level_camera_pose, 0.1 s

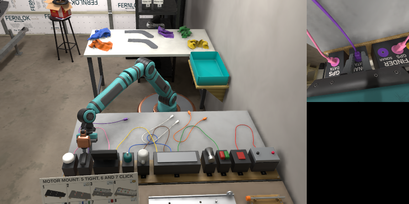R -363 1151 884, 2 80 -60, 100 0 4, 21. Camera 1209, 1 65 76, 100 -1 0
R409788471502580440600500504021

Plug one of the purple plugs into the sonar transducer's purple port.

R409788471502580440600500504036
